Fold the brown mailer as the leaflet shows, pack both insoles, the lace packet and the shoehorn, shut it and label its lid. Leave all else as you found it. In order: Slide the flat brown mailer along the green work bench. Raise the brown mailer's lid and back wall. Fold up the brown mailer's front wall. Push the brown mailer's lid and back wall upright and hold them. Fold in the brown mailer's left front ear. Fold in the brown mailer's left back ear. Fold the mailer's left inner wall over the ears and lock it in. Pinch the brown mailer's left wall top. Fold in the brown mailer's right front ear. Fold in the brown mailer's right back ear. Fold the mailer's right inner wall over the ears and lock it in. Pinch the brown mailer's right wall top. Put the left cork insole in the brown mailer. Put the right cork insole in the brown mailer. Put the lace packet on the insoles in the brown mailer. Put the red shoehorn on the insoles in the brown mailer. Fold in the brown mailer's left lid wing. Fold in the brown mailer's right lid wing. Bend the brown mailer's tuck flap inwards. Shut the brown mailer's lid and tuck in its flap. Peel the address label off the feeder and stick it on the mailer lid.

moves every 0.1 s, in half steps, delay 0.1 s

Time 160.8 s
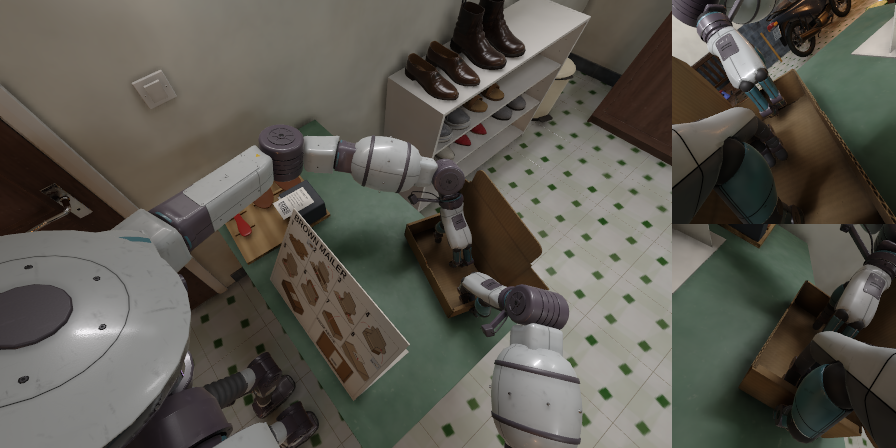C560 R580726312505599485468516593005t522546651i529570652m506573652e559684190 L571728355500600500458500591067t521486653i530398655m505397654e455654395

R501526506492500498500 Lm500500501
R503516505 Lt502498500i502496500
R502512503503498501500 Lm501500500
R504506502507498503500
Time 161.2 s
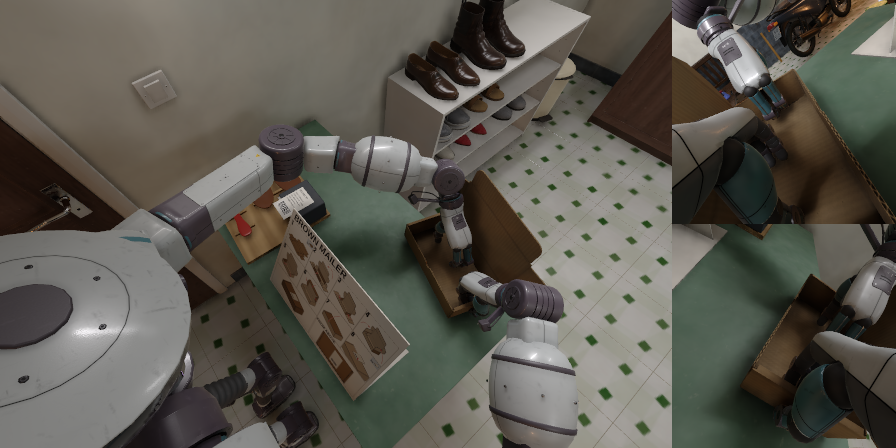C560 R580727312507598481468520593006t522546651i529570651m506573652e560684192 L571728355500600500458500591068t521486653i530398654m505397654e455654395

R504502502509500504500 Lt502498501
R504502502t503521493i500489497m500498500
Lt501498501i500497501m500501501
Ri500487496m500497499
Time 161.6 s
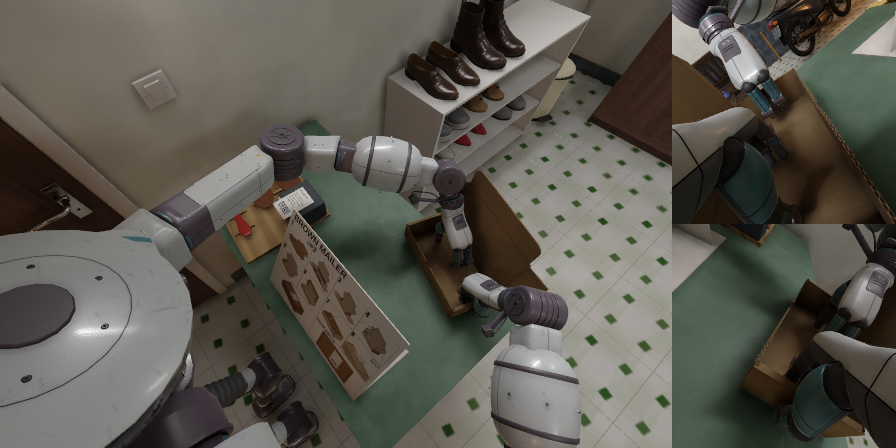C560 R580726312505599486468514594005t522547651i529571652m506573652e559685190 L571728355500600501458500591068t522486654i531398654m506397654e456654395

Rt502521492i500486495m500496499
Rt502522492 Li499496500
Rm500498499 L495522503t501499500
L489500504
L484474508e481480516
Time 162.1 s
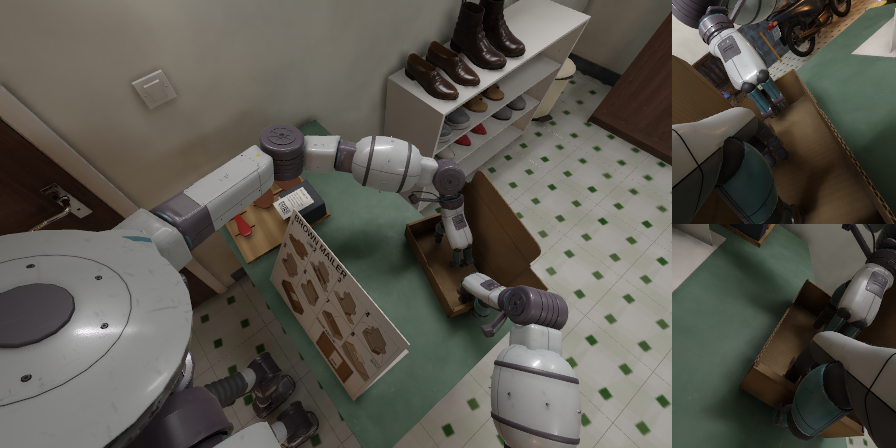C560 R580726312505599487468514594004t522547652i530571653m506572652e559684190 L571728355500600500458500591067t521485654i530398655m506397655e455654395

L481446511i500501500e480462521
R498504501 L478422513t499501500i500503500
L468416517
R500502500 L459414522498496501500t499502500i500501500m500498500
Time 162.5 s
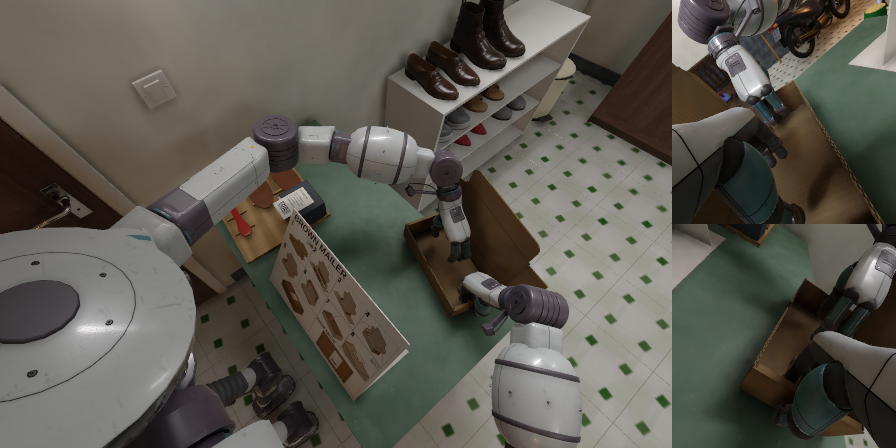C560 R581726312505599487468514594004t522547652i530571653m506573652e559684190 L567719357500600501458499591068t522485654i530396655m506398655e451648399

L447426529498490501500e436456538
R503500498500496500500 L436442534498480501500t500504500i500497500m500496500e419458544
R508500493500492500500 L424456536500472500500e401464545
R513500490500490500500 L415468537498466501500t500504500i500497500e388472543
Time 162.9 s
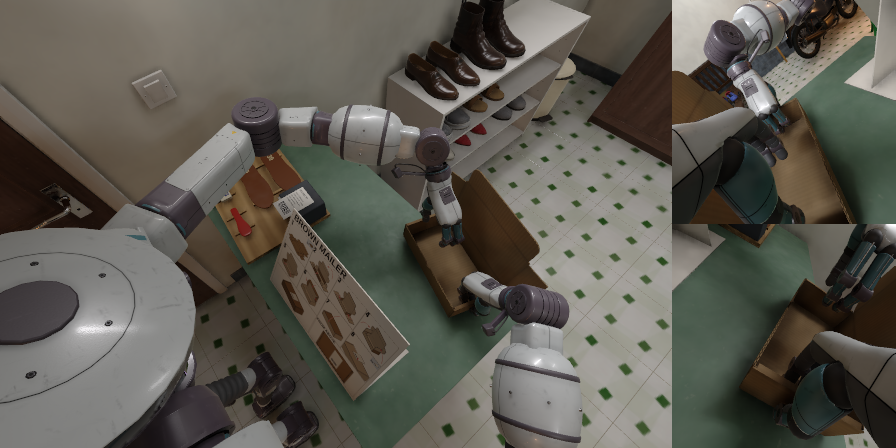C560 R581726312505599487467514593004t522547652i530571653m506573652e559684190 L558703362500600500452500588071t522487654i530396655m506396655e439639407

R516500488498490501500 L414468540498464501500t500504500i500496500m500497500e381468539
R516502488498488501500 L412474541498464501500t500504500m500496500
R518500487499488498500 L414472540500464500500t500505500i500496500m500495500
R518500487499488498500 L413472538500464500500m500496499
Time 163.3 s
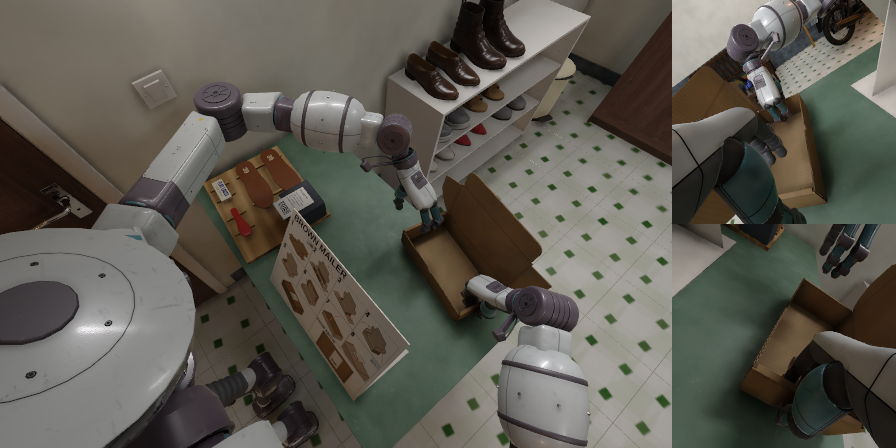C560 R584726310505599487461514591005t522547652i530571653m506573652e560683190 L540697370500600501432499573080t521492654i530392655m506392655e416633415

R518502487500488500500 L413472538498464501500t500505499i500495499m500495499e382472513
R515502491500488500500 L430478530498470501500i500496500
R514502492500490500500 L464488517m500498500
R510504494497494499500
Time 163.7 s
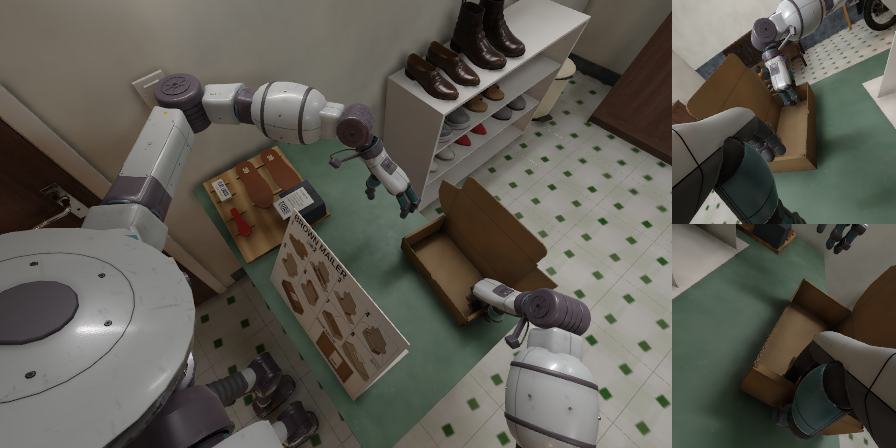C560 R587726308506599488453514587005t522547652i530571653m506573652e560682190 L524691377500600500416500555091t521498653i530386654m506386654e393628417

R509508495 L504504500
R503508498
R499508498500498500500
hold
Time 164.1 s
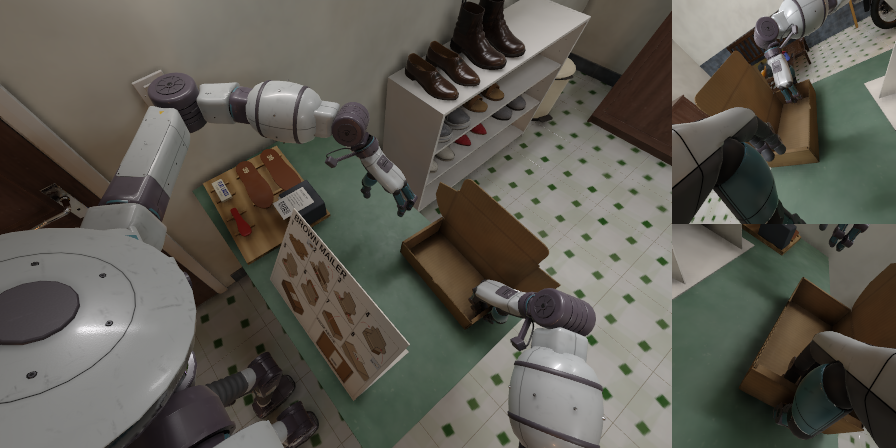C560 R589726307507599488451514586004t522547652i530571653m506573652e560682190 L523691378500600500415500553092t521498653i530385655m506386654e392628417

hold
hold
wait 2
L498500501
hold
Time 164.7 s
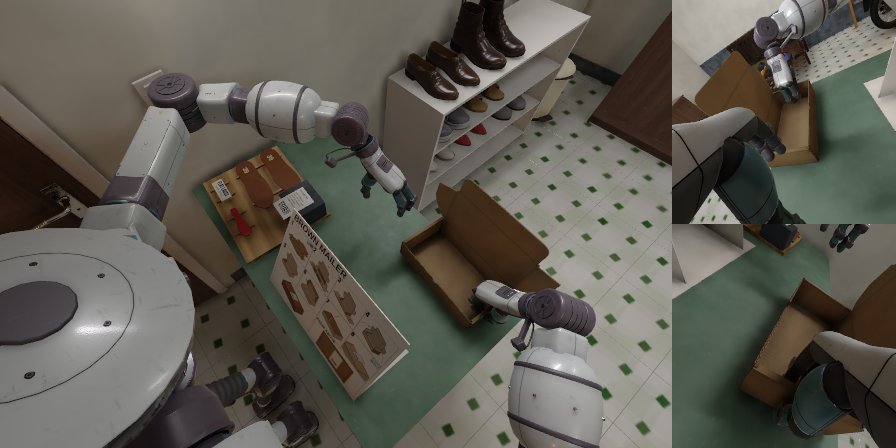C560 R589726307507599488450514586004t521547652i530571653m506573652e560682190 L523691378500600500415500553092t521498653i530385655m506386654e392628417

hold
L502500499
Rt504521491i499485494m501497499
hold
R501506497504498502500t502511497i499492498m500498500
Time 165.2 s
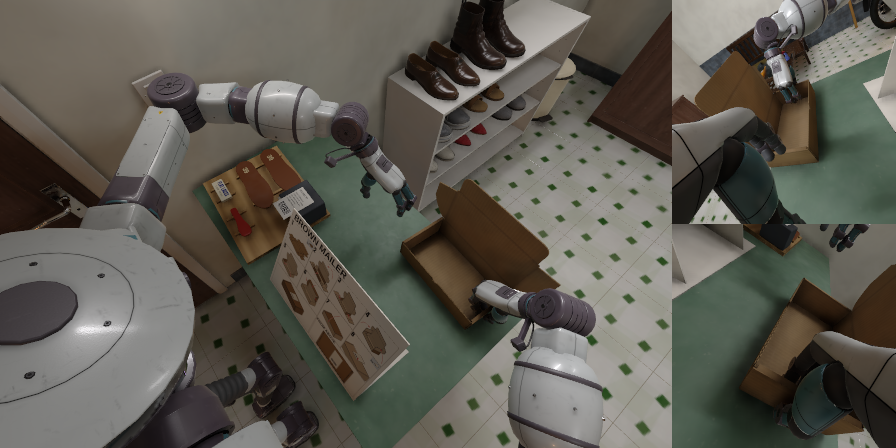C560 R589726307507599488450514586004t522547652i530571653m506573652e560682190 L522691378500600500415500553092t521498653i530385655m506386654e392628417

R501502497511494507500t499500500i501500500m499500500
R501500497515494510500t500499500i501501500m499501500 L500500500
R502500499511496507500m500502500
R500500500505498504500t500500499i500501500
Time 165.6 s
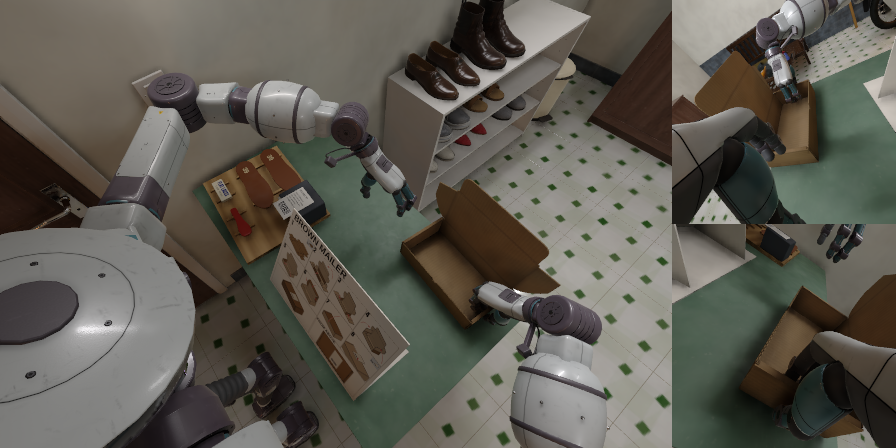C560 R589726307503600495447505585008t521545652i531573653m505574652e559683189 L522691378500600500415500553092t521498653i530385655m506386654e392628417

R500498500t500499500i500501500m500502500
R499490498t500494500i500506500m500505500
R501476497t500486501i499512500m500510501
R500456496503500501500t500484501i499514501m500513502
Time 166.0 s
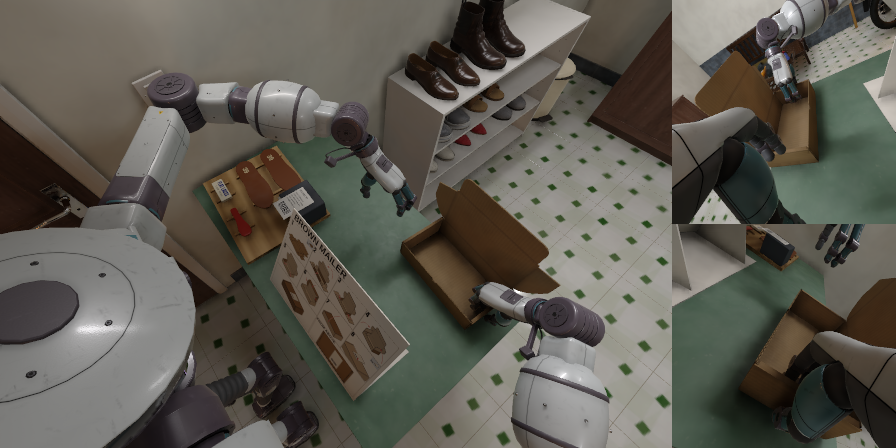C560 R589725307502600496447504585016t522541652i531577653m505578653e559684188 L522691378500600500415500553092t521498653i530385655m506386654e392628417

R500438493504500502500t500489501i499509501
R502430487504500502500i500503501m500504501
R507430484t500499500e512470486
R509450480501500502500m500499500
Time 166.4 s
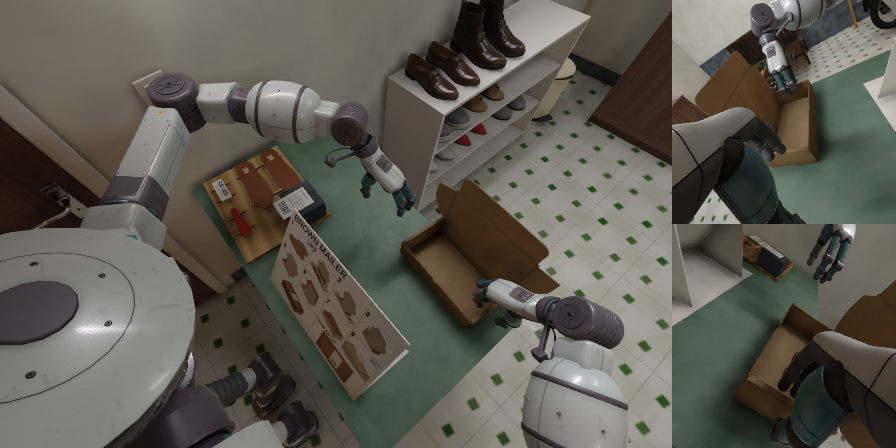C560 R589713305501600499447501585040t521528653i530588655m505589655e561680187 L522691378500600500415500553092t521498653i530385655m506386654e392628417

R513478476
R513504478
R509520488
R503528498
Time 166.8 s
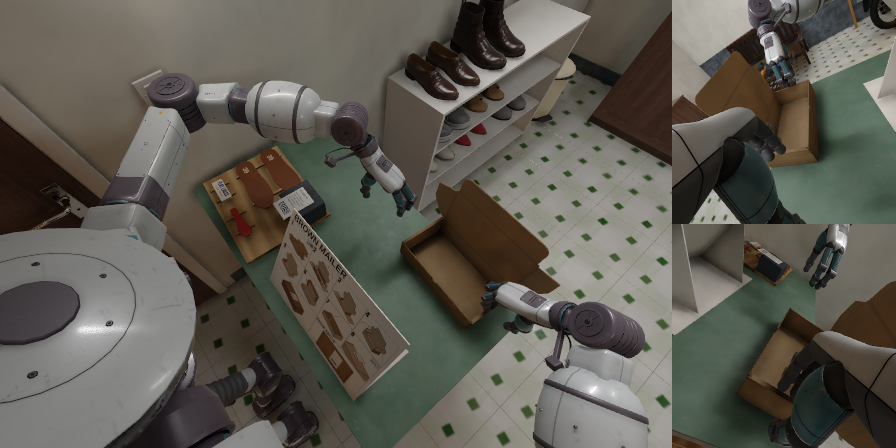C560 R591709301500600499447501585040t521528653i530588655m505588654e561677183 L522691378500600500415500553092t521498653i530385655m506386654e392628417

R500530500
R500538500
R502544499i500502500
R502540499m500503502
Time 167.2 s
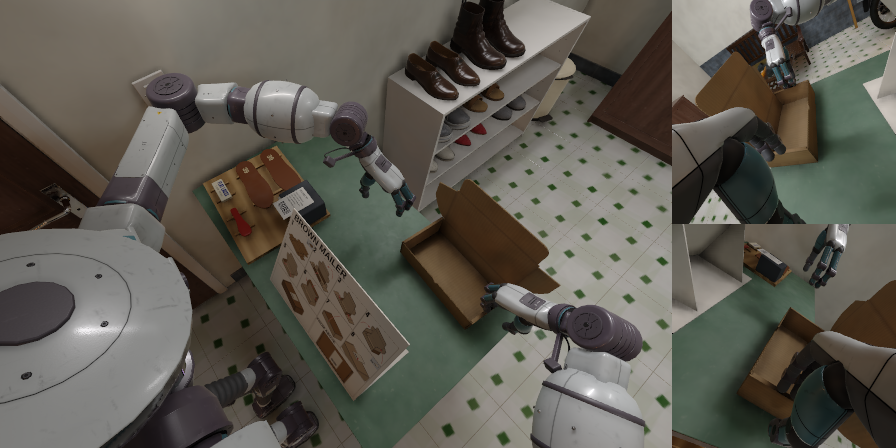C560 R591710301500600501447499585037t521528653i530585654m506586652e561678183 L522690378500600500415500553092t521498653i530385655m506386654e392628417

R501530502i500504501m500504503
R501508509495500499500i500505502m501505504
R500480519495502499500m501506504
R504456519494508501500t500499500i500503501m500508505
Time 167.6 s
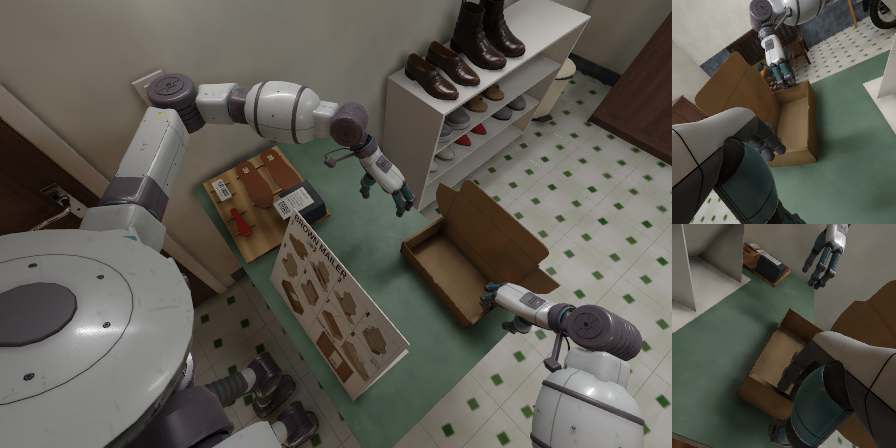C560 R591710302499600501447499585039t521528653i530589655m506585653e561678184 L522691378500600500415500553092t521498653i530385655m506386654e392628417

R509446507494516506500i500500499m500503501
R516452488496524509500t500498500i500500499m499500499
R524466474497532514500m500498498e500478472
R530474468498536515500t500498500i500501500m500500499
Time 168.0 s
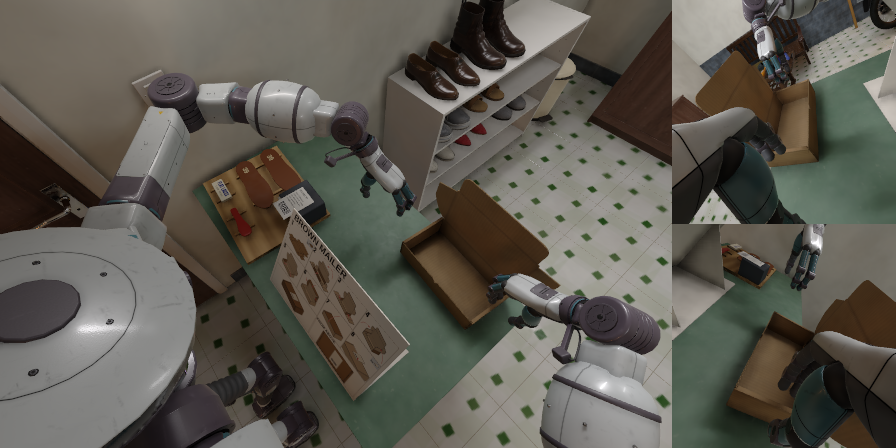C560 R593701302494600498458499591043t521527653i530590654m506591655e563675186 L522691378500600500415500553092t521498653i530385655m506386654e392628417

R532476467497538518500
R529480466497536518500t500498500i500501500m500502500
R530476468498536515500i500501500
R527476467498536515500t500498500i500502500
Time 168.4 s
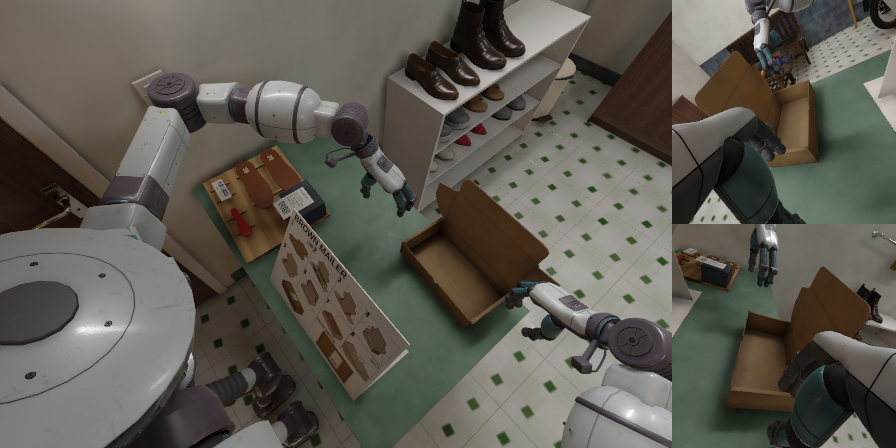C560 R599696296482598499483498598046t521525653i530591654m506591655e562672179 L522691378500600500415500553092t521498653i530385655m506386654e392628417

R526474470498538515500
R529476474499538514500m500501499
R528478481503536512500t500499500i500501500
R526480485505536513500m500501500
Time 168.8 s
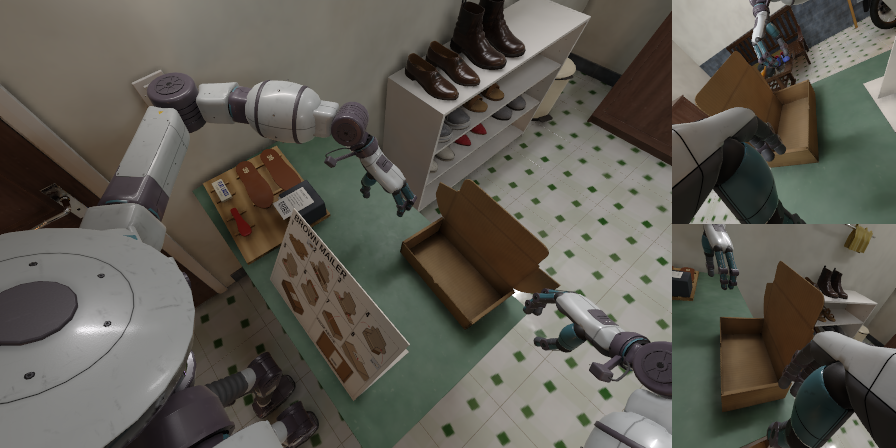C560 R604691290472596504509498600048t521524653i530592654m506592654e561669172 L522691378500600500415500553092t521498653i530385655m506386654e392628417

R526480489505536513500
R525480492507538512500e490486464
R526478496510538508500
R522480498510538508500
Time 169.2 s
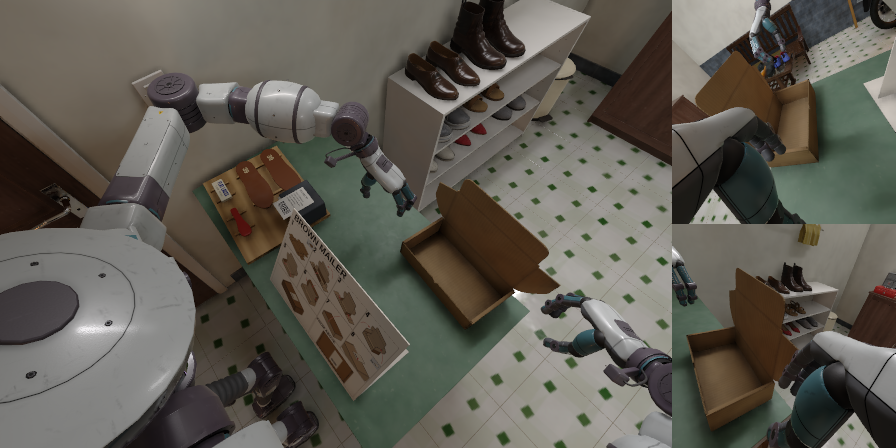C560 R609686289466593516535496594050t521523653i530593654m506593654e559667166 L522691378500600500415500553092t521498653i530385655m506386654e392628417

R522480501510538508500
R523482503512538509500
R523480503511538507500
R522482501511538507500
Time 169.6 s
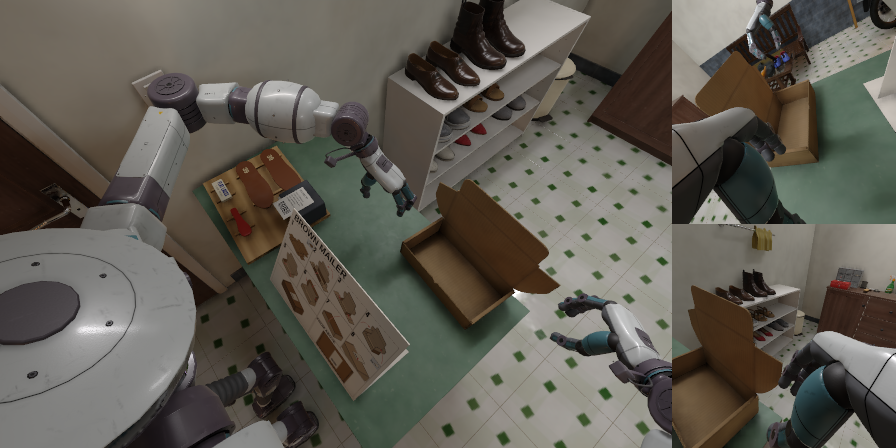C560 R614682290467589532558492581050t521523653i530593654m506593654e557665160 L522691378500600500415500553092t521498653i530385655m506386654e392628417

R522480501511538507500
R522482501512538509500
R521482504511538510500
R517486501509532507500
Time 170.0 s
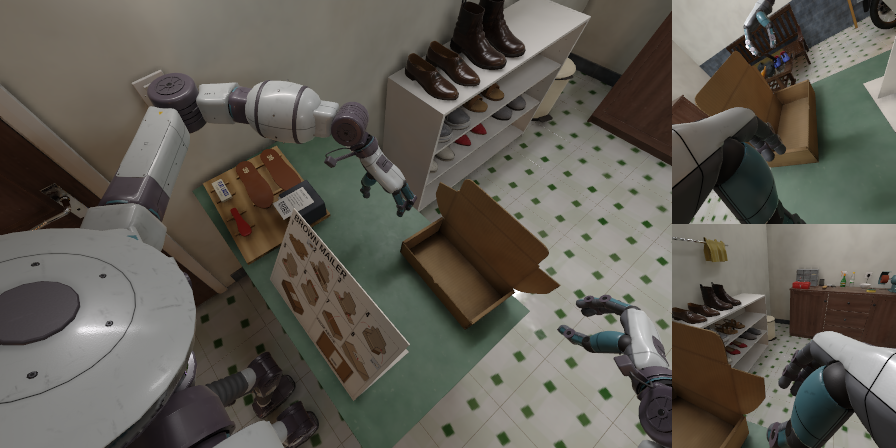C560 R618678291472584547578491562050t521523653i530593654m506593654e554663155 L522691378500600500415500553092t521498653i530385655m506386654e392628417

R508492502
R503498501
hold
hold
hold
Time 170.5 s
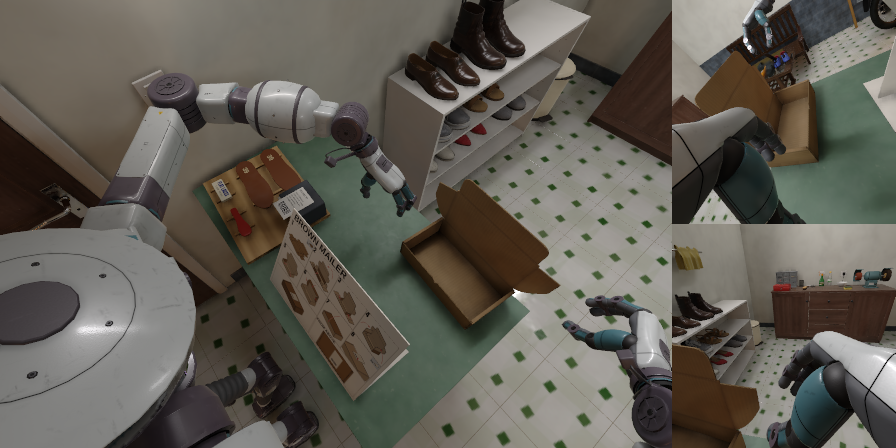C560 R620676291475582552584491553050t521523653i530593654m506593654e554662153 L522691378500600500415500553092t521498653i530385655m506386654e392628417

hold
R497500499
R496498498
hold
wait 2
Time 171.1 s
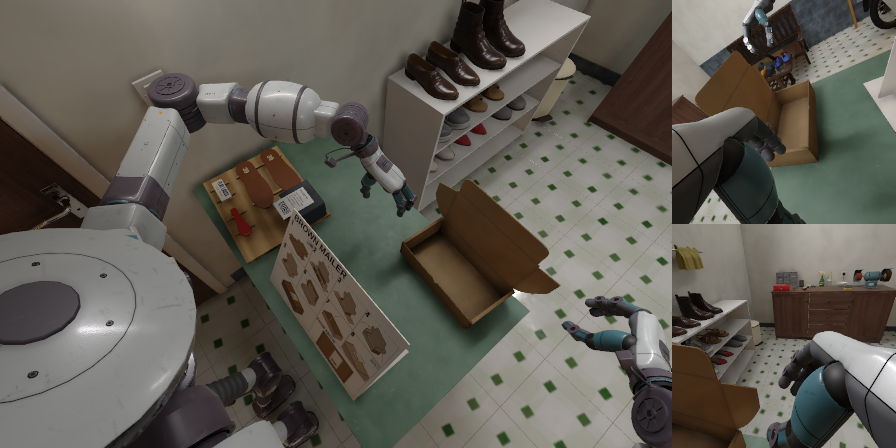C560 R620676291476582552584491553050t521523653i530593654m506593654e553662153 L522691378500600500415500553092t521498653i530385655m506386654e392628417

hold
R499500503 L497500502 B500499500
R496500505 L496500505 B500497500
R493500509 L493500509 B500495500
R492500510 L493500511 B500493500
R489500513 L489500513 B500491500
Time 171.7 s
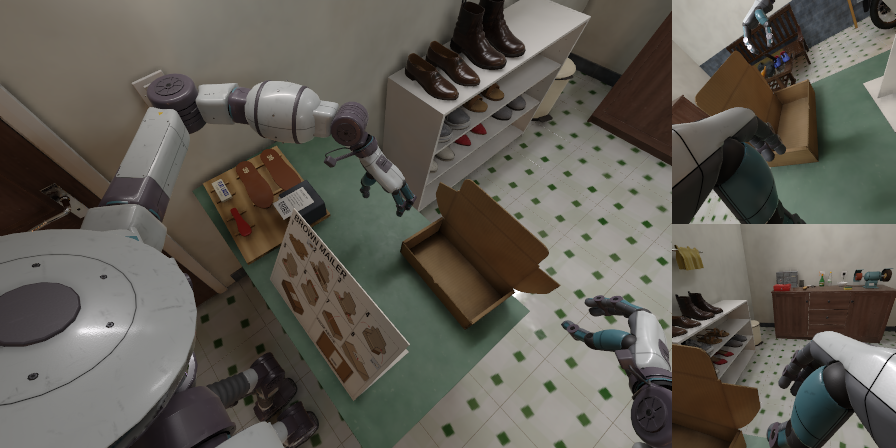C560 R620676291476582552584491553050t521523653i530593654m506593654e554663152 L522691378500600500415500553092t521498653i530385655m506386654e391628417

R487500517 L487500517 B500489500
R484500519 L485500518 B500487500
R484500519 L485500521 B500486500
R483500522e506500510 L483500522 B500485500
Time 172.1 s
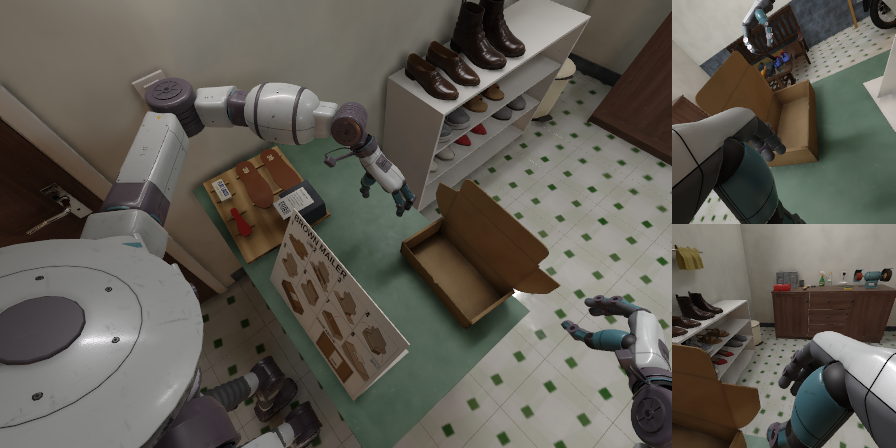C560 R620676291476582552584491553050t521523653i530593654m506593654e557664151 L522691378500600500415500553092t521498653i530385655m506386654e391629413

R482500525 L480500526e478494499 B500484500
R479498527 L479500527 B501483500
R477502528 L479500527 B501483500
R479502527 L479500527 B500483500
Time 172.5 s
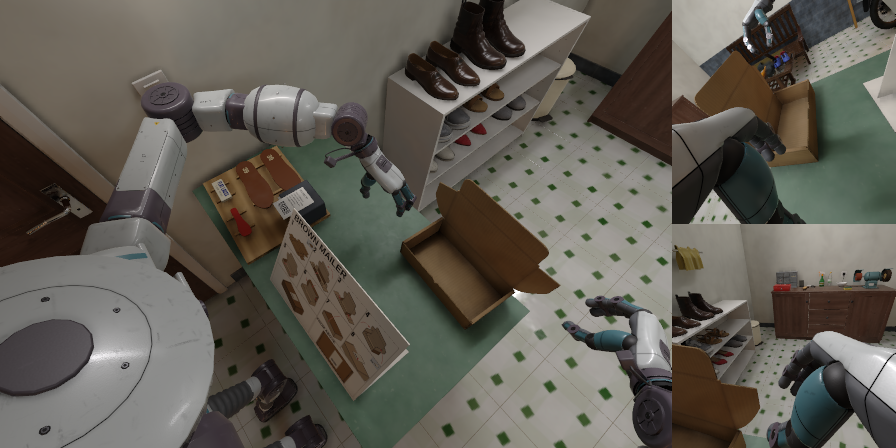C560 R620675291476582552584491553050t521523653i530593654m506593654e563664148 L522691378500600500415500553092t521498653i530385655m506386654e390628408

R479500527 L480502528 B500483501
R478496525 L479500527 B500483501
R479498527 L478500525 B500483500
R480502526 L480500526 B500483500
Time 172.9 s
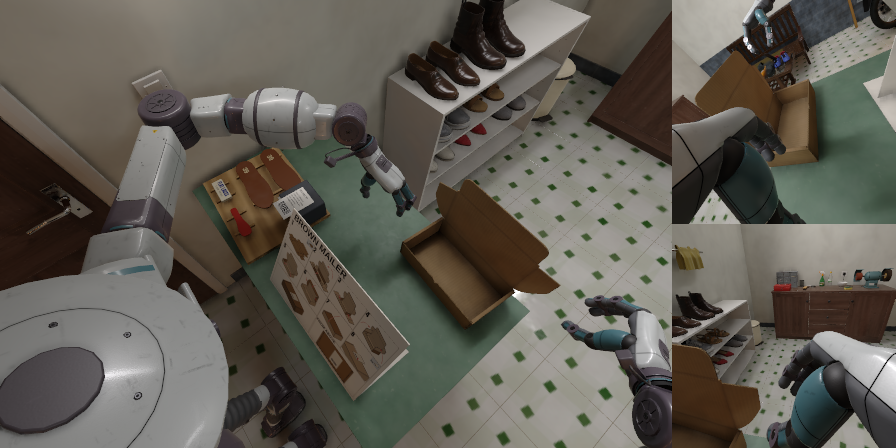C560 R619675291475582552584491554050t521523653i530593654m506593654e568666146 L522691378500600500415500553092t521498653i530385655m506386654e390629402

R481502523 L481500523 B500484500
R483500522 L483500522 B500486500
R485500521 L484500519 B500487500
R485500518 L486500520e487494498 B501489500
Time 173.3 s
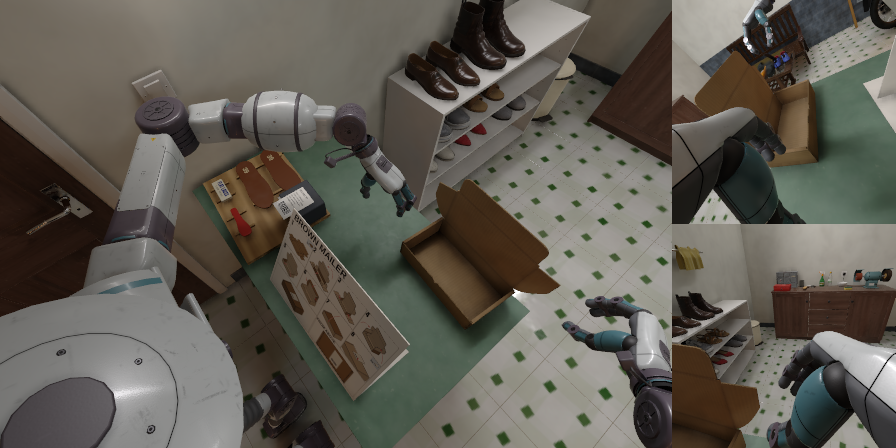C560 R620676291475582552584491554050t521523653i530593654m506593654e573669145 L522691378500600500415500553092t521498653i530385655m506386654e390630397

R488500514 L487500517 B501490500
R491500512 L491500512 B500492500
R492500510 L492502510 B500494500
R492500507 L494500506 B500496500
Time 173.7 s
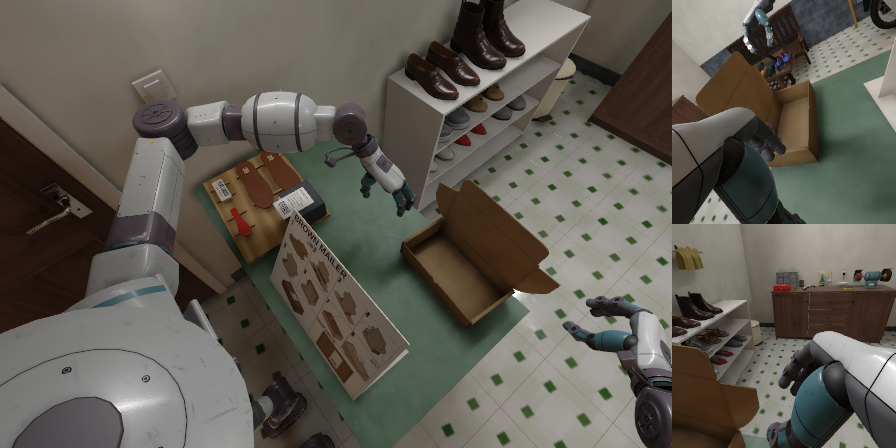C560 R620676291475582552584491554050t521523653i530593654m506593654e576670144 L523691378500600500415500553092t521498653i530385655m506386654e390629393

L496500505
hold
hold
hold
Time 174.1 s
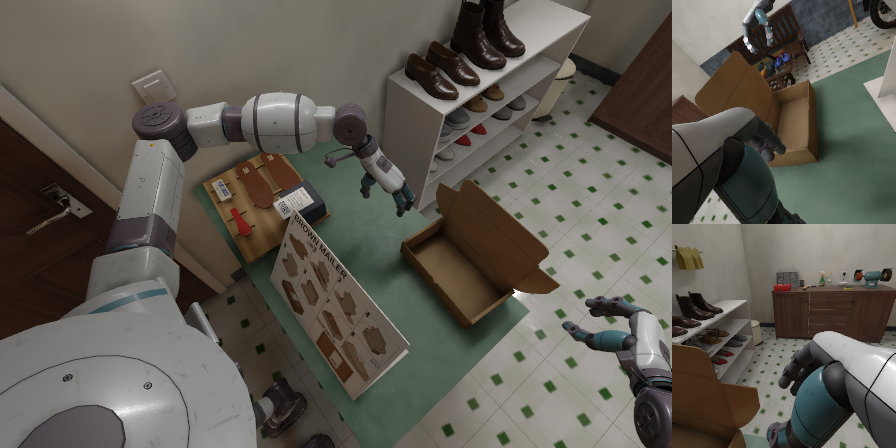C560 R620676291475582552584491554050t521523653i530593654m506593654e577670144 L522691378500600500415500553092t521498653i530385655m506386654e390629392

hold
L472500512500484500500
L443500525500470500500
L423500535500462500500
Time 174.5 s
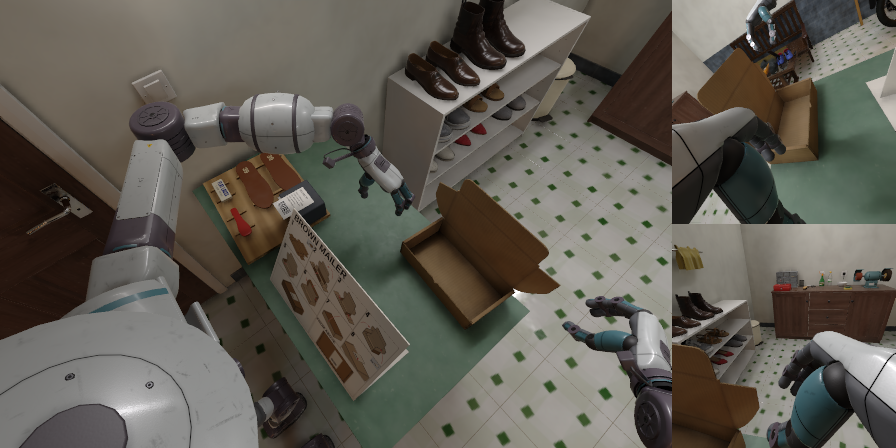C560 R620676291475582552584491554050t521523653i530593654m506593654e577670144 L520691379499600500412499548092t521498653i530385655m506386654e388629392

L422500533499462498500
L424502534500460500500
L426502532500460500500
L428500531500462500500
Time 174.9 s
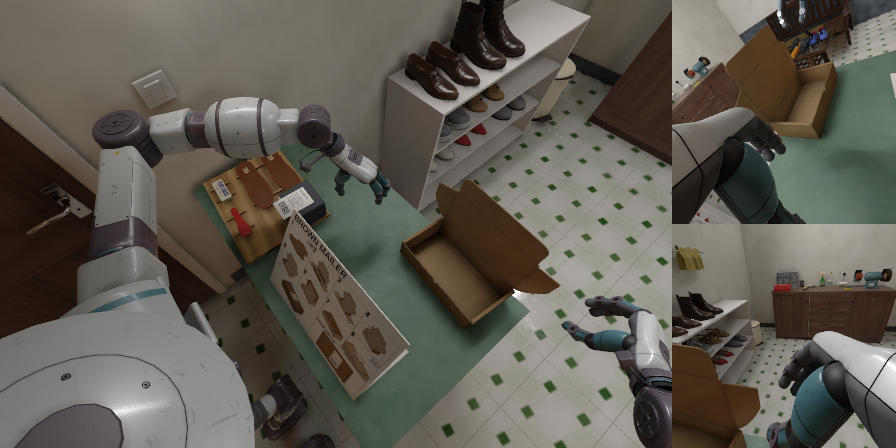C560 R620676291475582552584491554050t521523653i530593654m506593654e577670144 L504691386500600500402500522092t521498653i530385655m506386654e369629387

L426500532502462499500
L426500532502462499500
L424500534500462500500
L424502534500464500500
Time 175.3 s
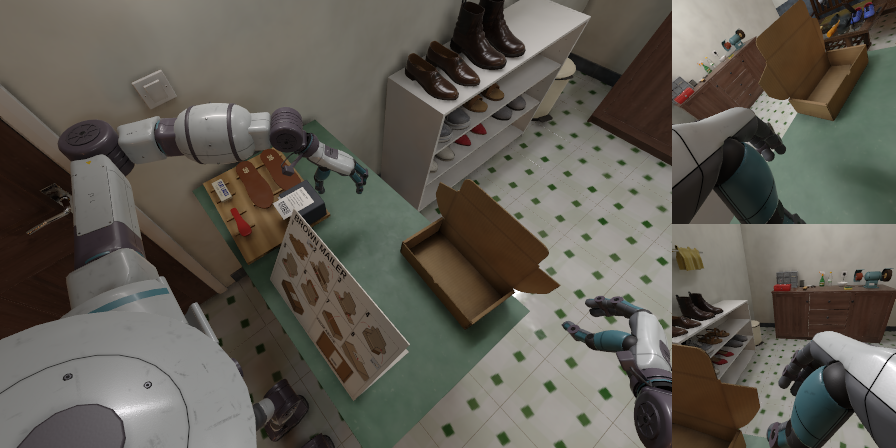C560 R620676291475582552584491554050t521523653i530593654m506593654e577670144 L489691392501600500400501495092t521498653i530385655m506386654e352629379

L424502534500466500500
L421504536501468502500
L418504535501472502500e437500454
Re499504503 L415506537500476500500e437504449
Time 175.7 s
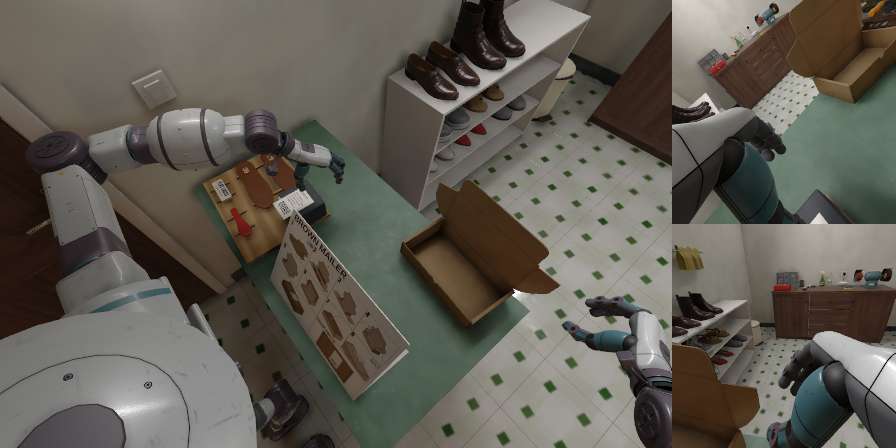C560 R620676291475582552584491554050t521523653i530593654m506593654e577670144 L474692400500600500404500472092t521498653i530385655m506386654e338628370

L413508538500478500500e439506448
L411506542500480500500
L405514540501484502500
L404512541501488502500
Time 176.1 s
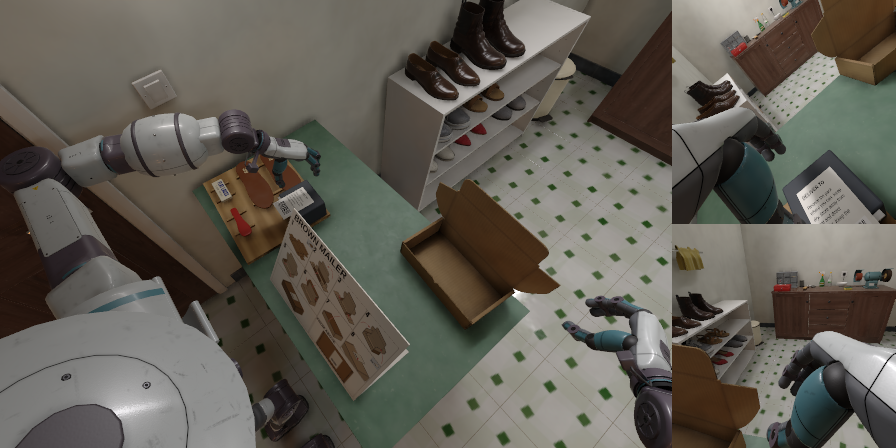C560 R620676291475582552584491554050t521523653i530593654m506593654e577670144 L456693407500600500409500458092t521498653i530386655m506386654e326629360

L402510542500490500500e450502444
L400512543500492500500e457502447
L398514544500494500500e459504447
L400512543501494502500e464500452
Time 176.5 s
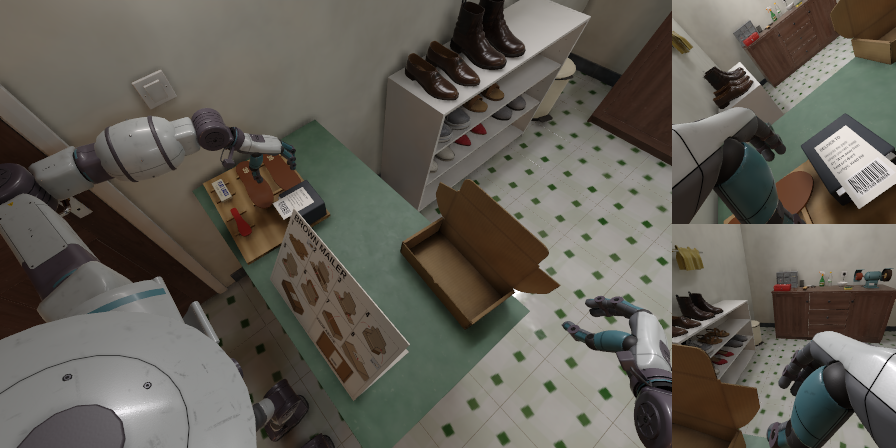C560 R620676291475582552584491554050t521523653i530593654m506593654e577671144 L436696416501600500412501452092t521498653i530386655m506386654e316629348

L399512546499492503500e470502457
L401510545498492501500e475504462
Re501494497 L405514540500494500500e477504465
L438510525e487506478
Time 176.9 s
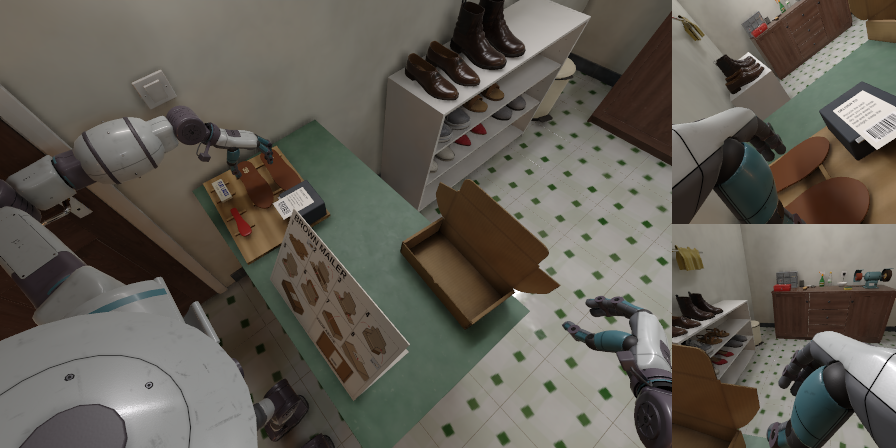C560 R620676291475582552584491554050t521523653i530593654m506593654e577671144 L416698425500600500415500448092t521498653i530386655m506386654e309629339

L476502510e495500491
hold
hold
hold
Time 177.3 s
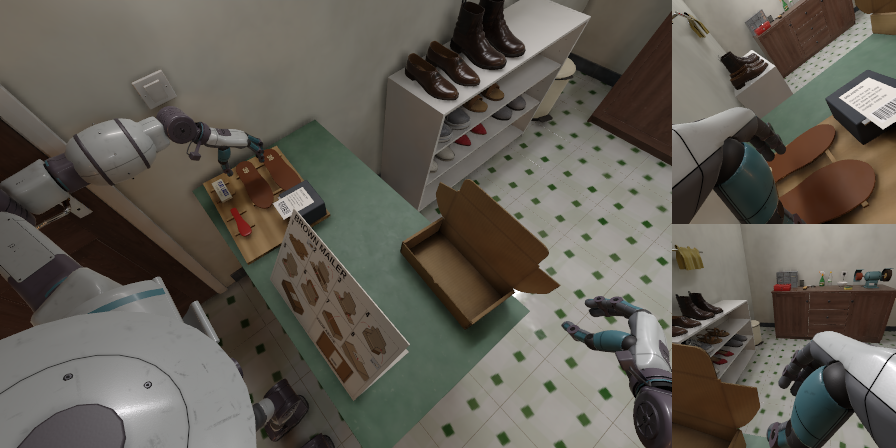C560 R620676291475582552584491554050t521523653i530593654m506593654e577670144 L410699427501600500415501447092t521498653i530386655m506386654e307629336

hold
L498500501
L498500501
hold
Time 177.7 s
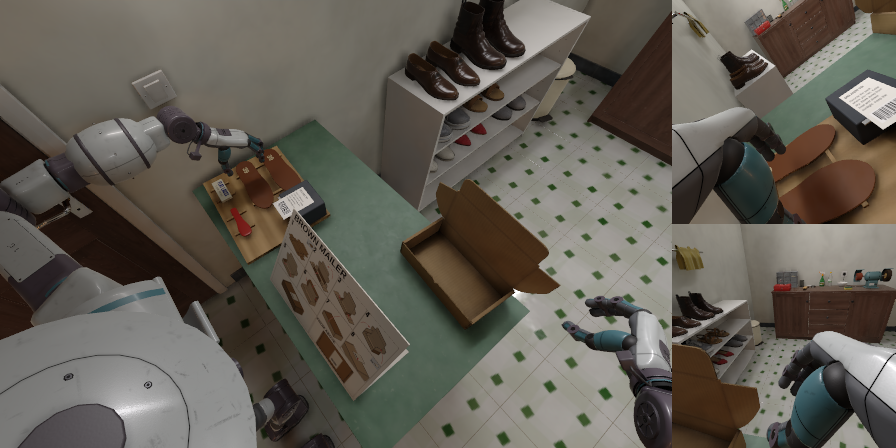C560 R620676291475582552584491554050t521523653i530593654m506593654e577670144 L410699427500600500415501447092t521498653i530386655m506386654e307629336

hold
L500536496
L499574494
L498594492e505504509
L499584494e506504510
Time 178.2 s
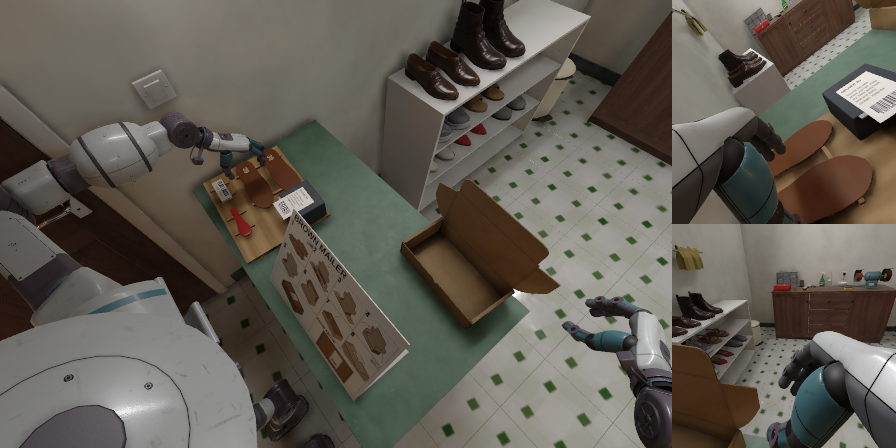C560 R620676291475582552584491554050t521523653i530593654m506593654e577670144 L410706426500600500415500447092t521498653i530386655m506386654e307629336

L500570496e506504510
L500554496e506500510
L501532497e504500507
Le501500502
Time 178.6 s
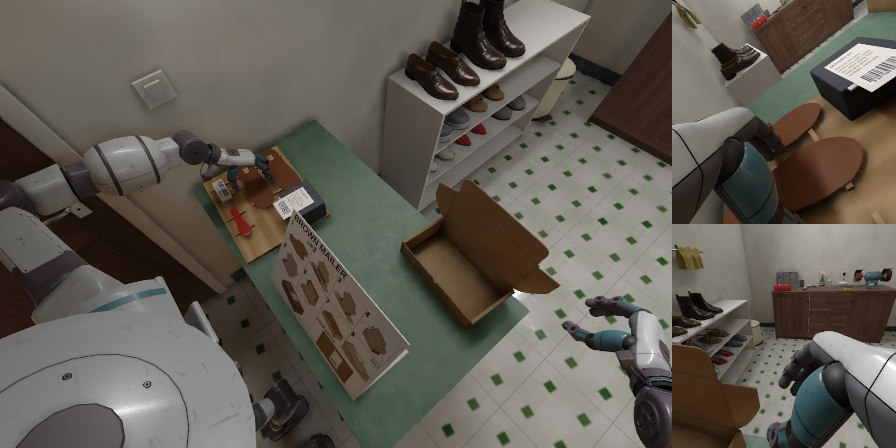C560 R620676291475582552584491554050t521523653i530593654m506593654e577670144 L410721425500600500415500447092t521498653i530386655m506386654e309630339

hold
hold
hold
hold
